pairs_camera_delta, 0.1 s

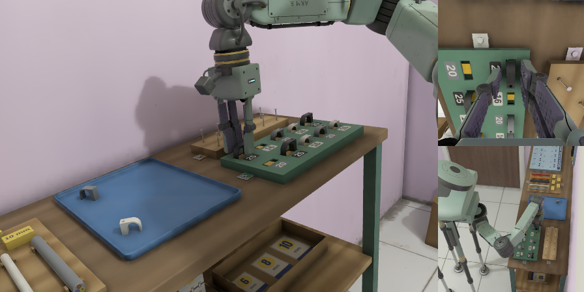R 42 -7 676, 12 94 33, -69 -16 71, 28. Base. Camera 268, -13 -93 -33

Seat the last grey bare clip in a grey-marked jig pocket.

position x=+0 y=-3 z=-1 rotation rx=-0.1 ry=+0.0 rz=+0.0 | base forward=+0 left=+0 turn_left=+0.0
